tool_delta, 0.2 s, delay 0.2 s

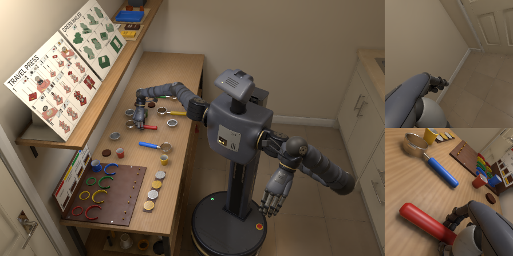R -354 1423 1633, 0 100 0, -15 0 -99, 29, tips 15 25 124, 23 68 125, 6 69 125, -10 40 66, -21 39 60. L 274 955 687, 0 100 0, 59 0 81, 96, tips 15 12 123, 21 -106 124, 4 -106 125, -13 -107 122, -28 -104 102. Base. Camera 1440, -1 66 75, 100 1 0

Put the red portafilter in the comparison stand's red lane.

R500500500500500500495t500500500i500497500m500493500r500500500l500500499 L500500500 B500500500
